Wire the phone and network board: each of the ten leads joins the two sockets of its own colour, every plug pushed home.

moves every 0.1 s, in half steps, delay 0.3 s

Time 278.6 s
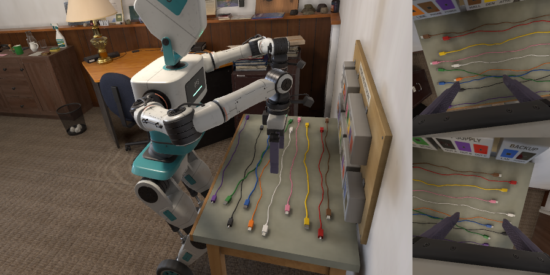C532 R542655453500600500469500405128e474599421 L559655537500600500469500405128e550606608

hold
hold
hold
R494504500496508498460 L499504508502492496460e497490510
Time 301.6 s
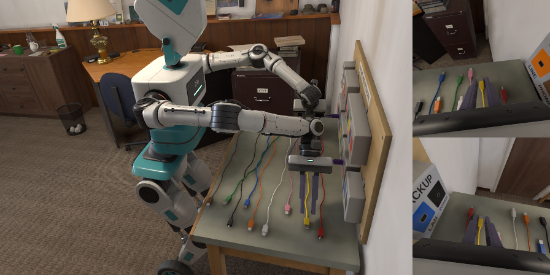C532 R558687419482575436404500527021e502609444 L600687569518575564596500473022e547610583

R500524500 L500524500
R500514500 L498516498
hold
L500498500
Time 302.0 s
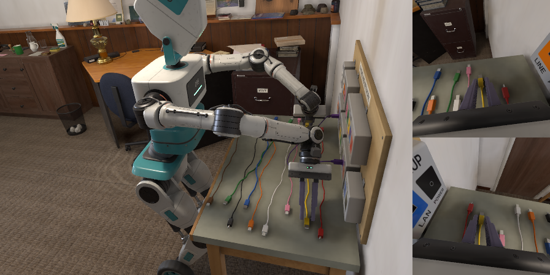C532 R558693420482575436404500527021e504613445 L600693569518575564596500473022e547614582

R500500500500500500479 L500498500502500500478
hold
hold
hold
hold
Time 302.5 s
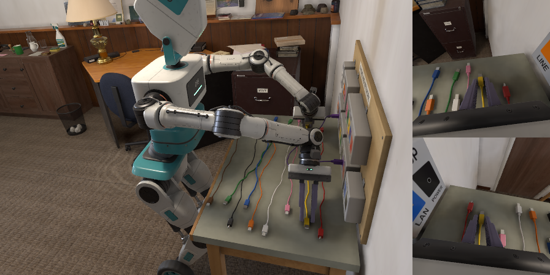C532 R558695420482574436404500527021e504614446 L600694569519574564596500473022e547615581

hold
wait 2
R488476503 L488476505
R476452508e481454479 L475448510
R461434515500500500500 L457430513498504500500e501430544
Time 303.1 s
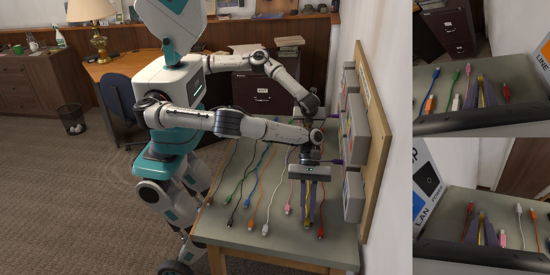C532 R558695420482574436404500527014e504614446 L600694569519574564596500473014e547615581

R447430520500498502500 L443426514500508502500
R436440526500492502500 L429436515500516502500
R426456533500488502500 L423452511500524502500
R426462535500482502500 L434462500502530500500
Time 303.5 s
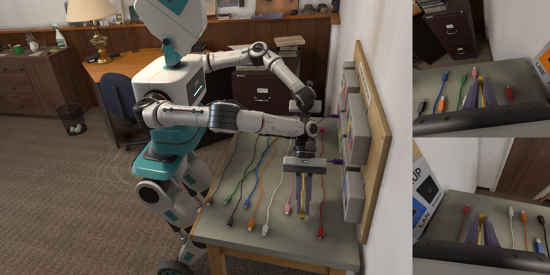C532 R552684422483574435403501526014e498602439 L593683571521574563595499470014e547601591

R438462536500476502500 L453470487502532500500
R464462530500472502500 L476476474502534502500
R493460522500470502500 L496480464500536502500
R515460517500468502500 L509482455500536502500
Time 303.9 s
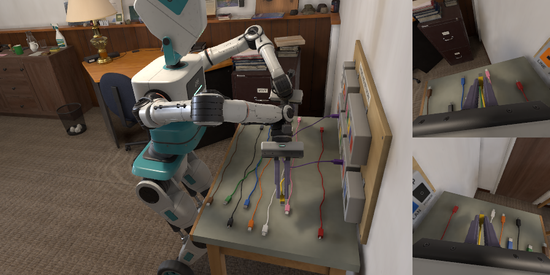C532 R538674428490574434401501516014e489594433 L580673572532574559589499454014e545592599

R529460516500466500500 L517484451500534500500
R539462515500466500500 L519486447500534500500
R545462513500466500500 L520486445500536500500
R547462513500466500500 L518486443500536500500
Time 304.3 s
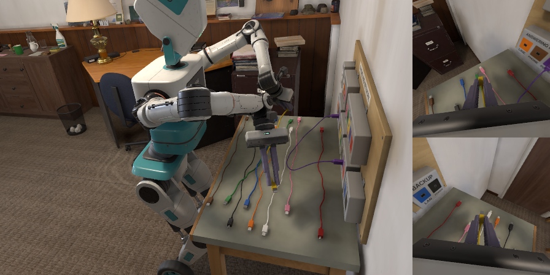C532 R535665434505574433400500492014e482588430 L577668565546574549573500432014e543587600

R545464517500466498500 L516486441498536500500
R543462519500466498500e484482501 L514486441498536500500
R544462521500466500500 L512484439500536500500
R544462521500466500500 L510484437500536500500
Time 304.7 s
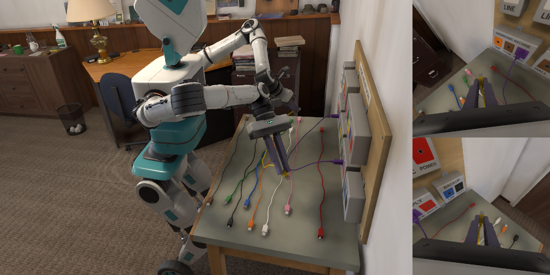C532 R545657437522574437406500466014e479585429 L581665552557574535552500415014e542586598

R542464523500468500500 L508486439500536500500
R540462525500468498500 L504486440498536498500e496490498
R538462528500466498500 L502484438498536500500
R536462528500466500500 L500484436500536500500
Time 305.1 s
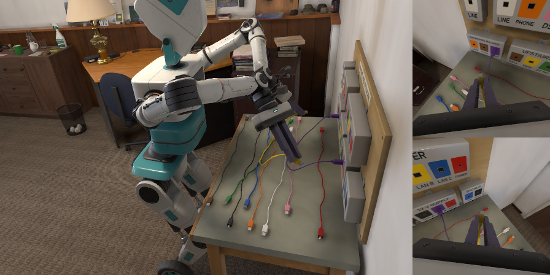C532 R554649442538574445418500443014e475582429 L584661539564574518527500404014e541584597

R536462530500466500500 L500488436500536500500
R534462532500466500500 L504492436500536500500
R532462532500466500500 L512496435500534500500
R534464532502466500500 L526508440498528500500
